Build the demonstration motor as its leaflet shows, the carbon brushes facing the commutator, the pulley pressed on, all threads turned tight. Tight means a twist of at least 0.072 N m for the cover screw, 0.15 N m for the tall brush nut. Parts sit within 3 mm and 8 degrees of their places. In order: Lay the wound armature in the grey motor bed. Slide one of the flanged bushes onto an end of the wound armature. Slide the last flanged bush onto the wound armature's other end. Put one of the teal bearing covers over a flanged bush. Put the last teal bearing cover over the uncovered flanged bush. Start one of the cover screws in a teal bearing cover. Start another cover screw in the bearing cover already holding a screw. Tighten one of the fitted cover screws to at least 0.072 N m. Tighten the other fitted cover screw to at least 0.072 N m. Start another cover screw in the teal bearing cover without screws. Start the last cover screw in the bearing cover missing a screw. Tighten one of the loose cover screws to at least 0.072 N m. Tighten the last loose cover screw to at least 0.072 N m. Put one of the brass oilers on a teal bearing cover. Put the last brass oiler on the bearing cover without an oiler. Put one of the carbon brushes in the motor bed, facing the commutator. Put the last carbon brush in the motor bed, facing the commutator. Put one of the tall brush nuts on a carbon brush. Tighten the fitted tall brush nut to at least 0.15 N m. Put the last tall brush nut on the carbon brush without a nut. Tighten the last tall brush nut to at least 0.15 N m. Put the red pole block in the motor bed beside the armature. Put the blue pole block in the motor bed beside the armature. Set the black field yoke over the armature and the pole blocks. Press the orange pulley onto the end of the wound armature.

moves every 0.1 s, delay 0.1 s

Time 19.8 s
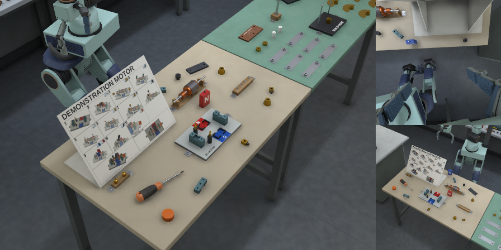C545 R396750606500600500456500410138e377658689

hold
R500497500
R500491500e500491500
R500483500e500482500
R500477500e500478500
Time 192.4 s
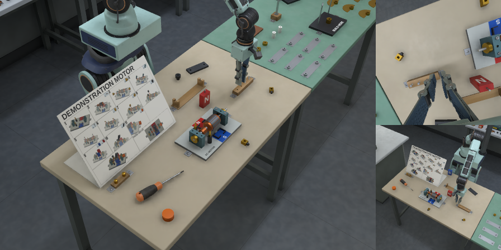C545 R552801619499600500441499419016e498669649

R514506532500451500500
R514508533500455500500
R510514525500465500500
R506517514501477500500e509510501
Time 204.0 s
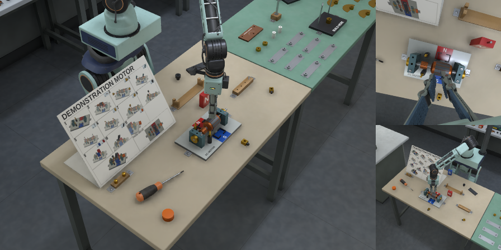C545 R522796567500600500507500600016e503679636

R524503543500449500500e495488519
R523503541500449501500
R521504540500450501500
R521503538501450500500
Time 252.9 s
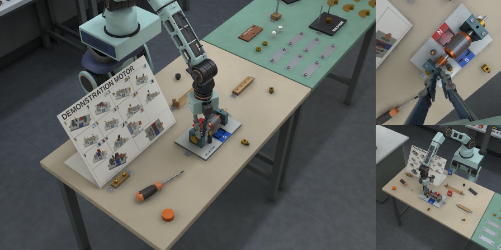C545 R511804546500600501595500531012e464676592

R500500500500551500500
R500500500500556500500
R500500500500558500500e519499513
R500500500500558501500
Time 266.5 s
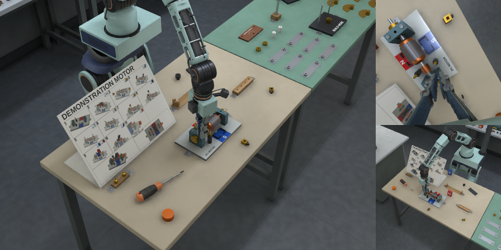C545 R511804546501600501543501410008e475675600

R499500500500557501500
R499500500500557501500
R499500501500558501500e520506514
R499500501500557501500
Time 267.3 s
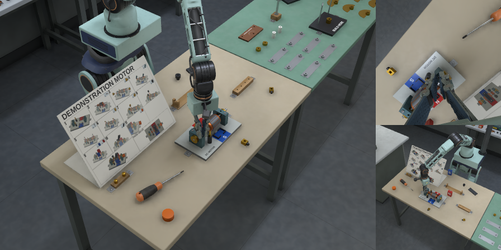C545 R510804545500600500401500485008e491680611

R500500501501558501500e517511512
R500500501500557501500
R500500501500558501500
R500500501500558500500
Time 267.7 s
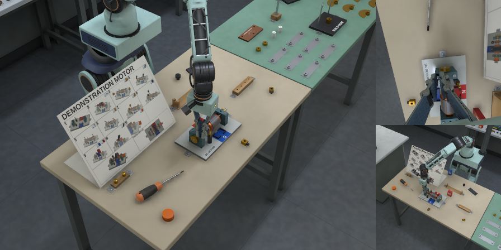C545 R510804545500600501419500559008e496683615

R501500501500557500500e515513512
R501500501500557501500
R501500501500557501500
R501500500500558500500
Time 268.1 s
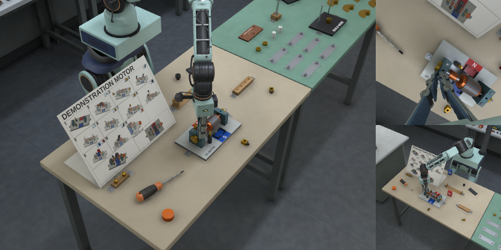C545 R510804545500600501494499600008e502689619

R501500500500558500500
R501500500500554500500e510514508
R501500500500533500500
R501500500500511500500
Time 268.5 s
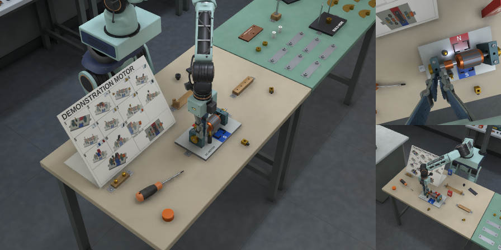C545 R510804545500600501568499573008e506694623

hold
hold
R501499500500488500510
R501499500500474500508
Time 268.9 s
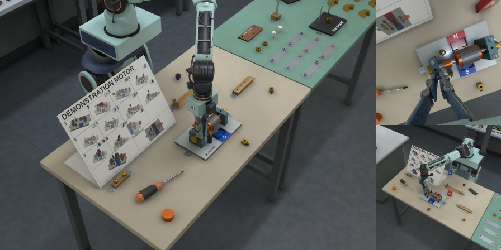C545 R510804545500600501570499572008e507695623

R500499500500459500500
R499500499499448500500
R500499499500442500500e490487493
R499499500500443500500
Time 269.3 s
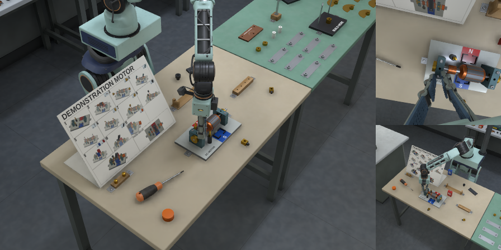C545 R510804545500600501511499599016e504691621

R500500500500442500500
R499500500500442500500
R500500500500441500500e488490491
R500500500500441500500
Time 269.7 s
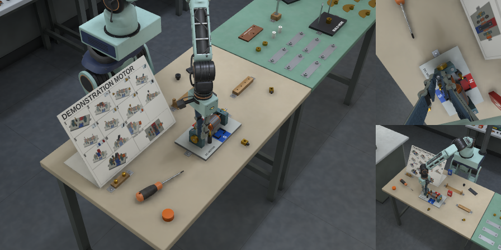C545 R510804545500600500429500571016e499685617

R500500500501443500500
R500500500501443500500
R500500500500442499500
R500500500500444499500e487492491
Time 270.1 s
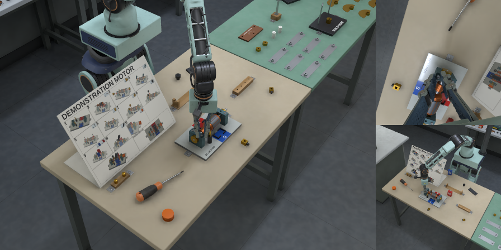C545 R510804546500600501402500479016e491680611

R500500500500443500500
R500500501500443500500
R500500500500442500500
R500500500500443500500
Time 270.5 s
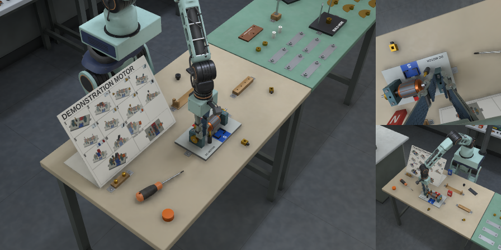C545 R510804546500600501444500417016e486678608

R500500500500443500500
R499500500501442500500
R499500500501442500500
R500500500500442499500e485498490
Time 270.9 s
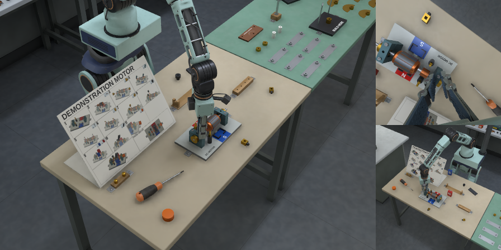C545 R510804546499600501528501404016e479676602

R501500500500443499500
R500500500500443500500
R499500500500443500500
R500500500501442500500
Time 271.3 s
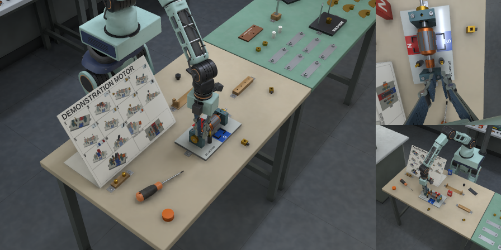C545 R510804546499600500592501461016e472675598

R500501500501443500500
R500502500500447499500
R500501501500467499500
R500501501500489500500
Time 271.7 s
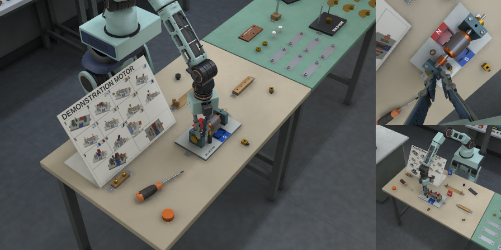C545 R510804546500600501592500539016e465676592

hold
hold
R500501500500512500492
R500501500500525500492e509498506
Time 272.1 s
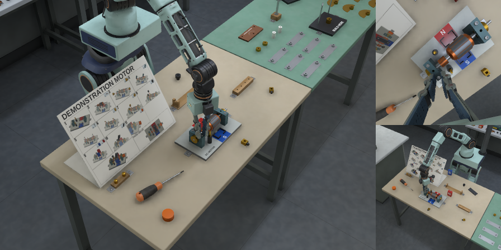C545 R510804546499600501593500537016e464676592

R500501499500540500484
R500500499500553500500
R500500499500558500500
R500500499500558501500
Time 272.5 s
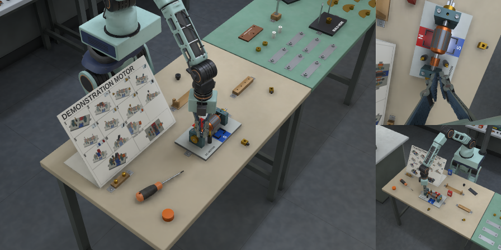C545 R511804546500600501597500476008e469676595

R499500500500557501500e519500514
R499500500499557501500
R499500500499558501500
R499500500500557501500
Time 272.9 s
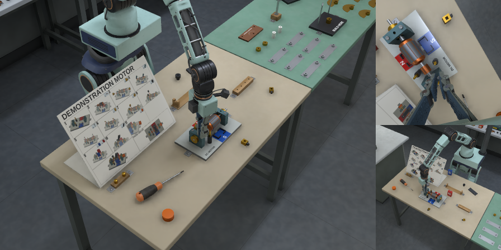C545 R511804546500600501544500410008e476676600

R499500500500558501500
R499500501500557501500
R499500501500558501500e518505513
R499500501500558501500
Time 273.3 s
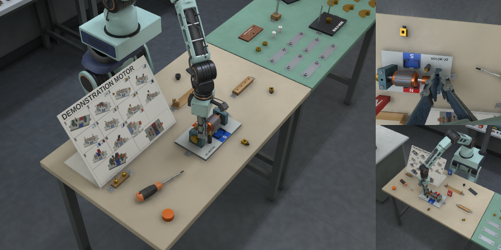C545 R511804545500600501457501409008e483677605

R499500501500557500500
R499500501500557500500e517508513
R499500502501558500500
R500500502501557501500
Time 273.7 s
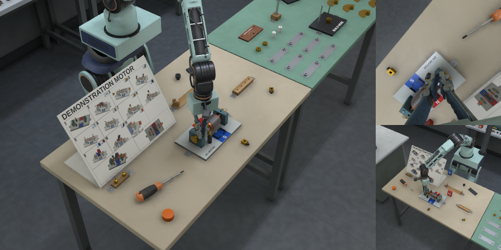C545 R510804545501600501401501486008e491681612

R500500502501557501500
R500500502500558501500
R500500502500558500500
R501500502500557500500e516512512
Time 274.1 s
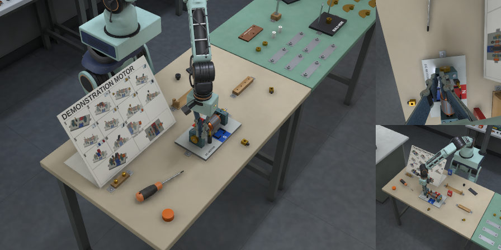C545 R510804545500600501419500558008e496684615

R501500502500558500500
R501500501500558501500
R502500501500558501500
R502500501500557500500
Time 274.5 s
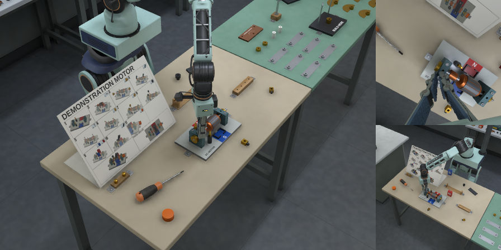C545 R510804545500600501494499600008e502689619

R502500500500558500500e511514509
R502500500500553500500
R502500500500533500500
hold
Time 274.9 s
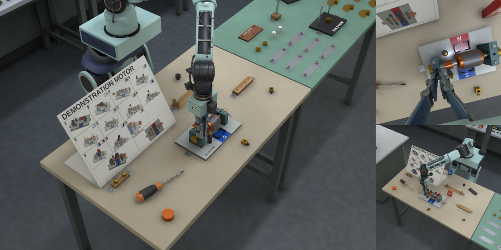C545 R510804546500600501568499573008e507694623

hold
hold
R501499500500488500510
R501498500500474500508
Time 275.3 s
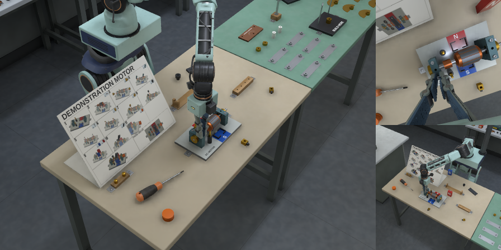C545 R510804546500600501569499572008e507695623

R501499500500460499500e494491496
R499500499500449499500
R499500500500444500500
R500500500500443500500
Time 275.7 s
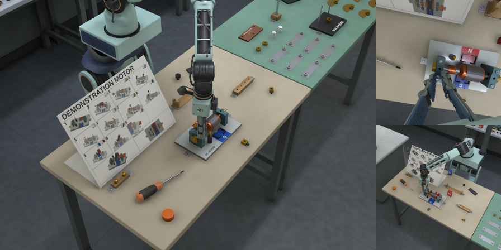C545 R510804545500600501512499599016e504691621

R500500500500443500500e489489492
R500500500500443500500
R500500500500444500500
R500499500500444499500
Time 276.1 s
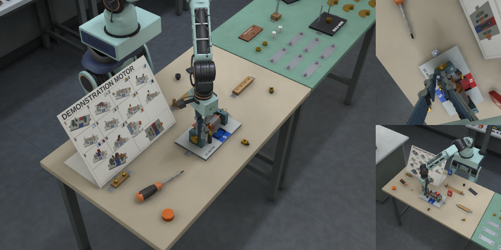C545 R510804546500600501432499573016e499686618

R500500500500444499500e487490490
R500500500500445500500
R500500501500443500500
R500499500500443500500
